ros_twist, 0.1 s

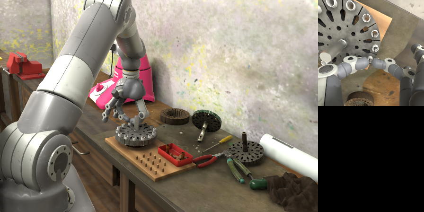R 456 515 63, 0 0 -100, -50 86 0, 4, tips 0 -16 158, 30 96 175, 0 11 160, -30 95 176. Camera -4 -672 611, 41 84 -35, 91 -42 5

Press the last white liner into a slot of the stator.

twist: {linear: {x: -0.003, y: -0.003, z: 0.007}, angular: {x: 0.00, y: 0.00, z: 0.00}}
gripper: {position: 0.000}
thumb: {thumb_x: 0.000, thumb_y: -0.021, thumb_z: 0.013}
index: {index_x: 0.000, index_y: 0.000, index_z: 0.000}
middle: {middle_x: 0.000, middle_y: 0.034, middle_z: 0.018}
ring: {ring_x: 0.000, ring_y: 0.000, ring_z: 0.000}
